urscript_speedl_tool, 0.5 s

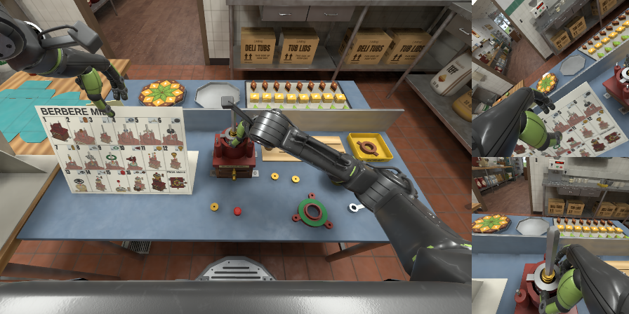R -3 451 408, -49 86 15, 33 3 94, 34, tips 15 13 114, 15 79 114, 6 45 63, -10 43 56, -22 41 51. L -273 276 347, 0 100 0, 0 0 -100, 42, tips 15 -18 125, 24 -75 126, 6 -75 125, -9 -40 66, -21 -39 60. Base. Head 0 54. Camera 618, 0 81 58, 100 0 0

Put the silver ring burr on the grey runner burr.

speedl(in_tool([-0.003, -0.005, 0.002, 0.02, -0.01, -0.03]), a=5) # right
rq_move(204) # right
set_thumb([0.000, 0.000, 0.000]) # right
set_index([0.000, 0.000, 0.000]) # right
set_middle([0.000, 0.000, 0.000]) # right
set_ring([0.000, 0.000, 0.000]) # right
set_little([0.000, 0.000, 0.000]) # right
speedl(in_tool([0.000, 0.000, 0.000, 0.00, 0.00, 0.00]), a=5) # left
rq_move(142) # left
set_thumb([0.000, 0.000, 0.000]) # left
set_index([0.000, 0.000, 0.000]) # left
set_middle([0.000, 0.000, 0.000]) # left
set_ring([0.000, 0.000, 0.000]) # left
set_little([0.000, 0.000, 0.000]) # left
set_base([0.000, 0.000, 0.000])
set_head([0.00, 0.00])
